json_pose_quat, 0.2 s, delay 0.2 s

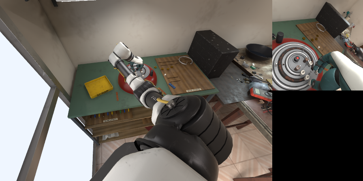R 450 -570 177, 0 -1 -100, -41 -91 1, 23, tips 15 28 124, 24 66 125, 6 66 125, -10 40 66, -22 40 59. Base. Head -51 51. Camera 38 -56 732, 40 -49 -77, -78 -63 0
{"arm": {"position": [0.450, -0.570, 0.177], "rotation": [0.003, 0.978, -0.210, 0.002], "gripper": 0.023, "thumb": [0.015, 0.028, 0.124], "index": [0.024, 0.066, 0.125], "middle": [0.006, 0.066, 0.125], "ring": [-0.010, 0.040, 0.066], "little": [-0.022, 0.040, 0.059]}, "base": [0.000, 0.000, 0.000], "head": [-0.890, 0.888]}

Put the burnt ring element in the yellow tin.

{"arm": {"position": [0.452, -0.575, 0.173], "rotation": [0.000, 0.978, -0.210, 0.001], "gripper": 0.024, "little": [-0.021, 0.040, 0.059]}, "base": [-0.001, 0.001, 0.001]}
